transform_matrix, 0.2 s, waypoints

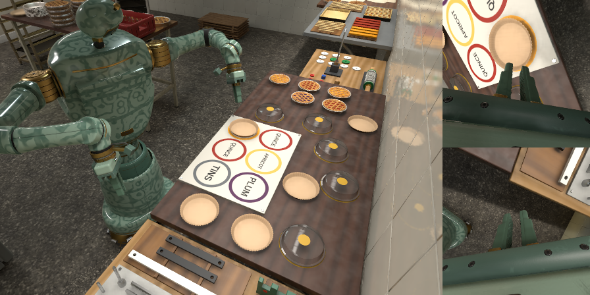R 565 -185 97, 33 2 -94, 82 -50 28, 14. L 423 436 122, 47 -17 -87, -82 30 -50, 13. Base. Camera 1218 -305 790, -58 47 -66, 63 78 0
right matrix: 0.464 0.823 0.327 0.565 0.868 -0.497 0.019 -0.185 0.178 0.275 -0.945 0.097; gripper: 0.014
left matrix: -0.340 -0.817 0.466 0.423 -0.940 0.296 -0.168 0.436 -0.001 -0.495 -0.869 0.122; gripper: 0.013
base: 0.000 0.000 0.000

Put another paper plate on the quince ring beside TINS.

right matrix: -0.020 0.903 0.429 0.619 0.993 -0.030 0.110 -0.103 0.112 0.429 -0.896 0.069
left matrix: -0.325 -0.820 0.471 0.423 -0.946 0.282 -0.162 0.436 0.000 -0.498 -0.867 0.123
